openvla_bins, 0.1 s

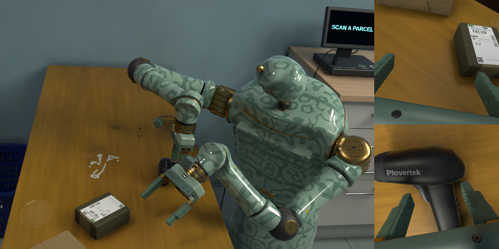R -32 126 1415, -19 90 40, -24 -43 87, 65. L -78 222 1167, -74 63 -23, -59 -46 66, 110. Camera 850, 12 -87 -49

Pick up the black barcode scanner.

127 132 130 128 128 128 144 128 128 128 128 128 128 255
